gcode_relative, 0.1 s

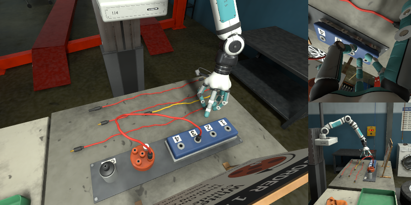R 626 231 143, 26 -21 -94, 52 85 -4, 31, tips 0 -24 146, 112 -36 129, 13 19 146, -14 19 147, -110 -35 132. Base. Camera 930 -163 637, -61 26 -75, 36 93 2

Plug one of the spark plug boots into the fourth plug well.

G91 G1 X-6.8 Y5.5 Z-4.7 A2.0 B1.1 C-3.6 S30.5
